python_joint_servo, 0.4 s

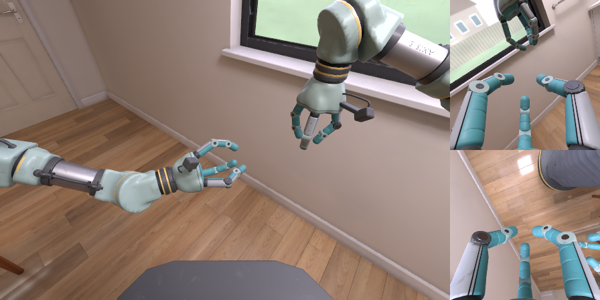R joints 100 38 -77 99 -131 138 101, 487 -197 1005, 0 0 -100, 0 100 0, 30, tips 0 -23 146, 20 11 146, -20 11 146. L joints 93 41 -123 127 -55 -39 -118, 460 -24 959, 39 -92 0, -92 -39 0, 44, tips 0 30 147, 26 -15 147, -26 -15 146. Torso joints 268. Base. Head 0 42. Camera 110 0 1310, 74 0 -67, 0 -100 0
right.servo_j([1.747, 0.668, -1.339, 1.733, -2.284, 2.402, 1.771])
right.gripper.move(0.030)
right.move_thumb(0.000, -0.023, 0.146)
right.move_index(0.020, 0.011, 0.146)
right.move_middle(-0.020, 0.011, 0.146)
left.servo_j([1.622, 0.721, -2.148, 2.215, -0.964, -0.676, -2.057])
left.gripper.move(0.044)
left.move_thumb(0.000, 0.030, 0.147)
left.move_index(0.026, -0.015, 0.147)
left.move_middle(-0.026, -0.015, 0.146)
torso.move(0.268)
base.move(0.000, 0.000, 0.000)
head.move(-0.001, 0.732)

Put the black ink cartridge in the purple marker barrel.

right.servo_j([1.748, 0.668, -1.339, 1.733, -2.284, 2.402, 1.771])
right.gripper.move(0.029)
right.move_index(0.020, 0.011, 0.147)
right.move_middle(-0.020, 0.011, 0.147)
left.servo_j([1.622, 0.722, -2.148, 2.215, -0.965, -0.676, -2.056])
left.move_thumb(0.000, 0.031, 0.147)
left.move_middle(-0.026, -0.016, 0.147)
base.move(0.103, 0.033, 0.101)
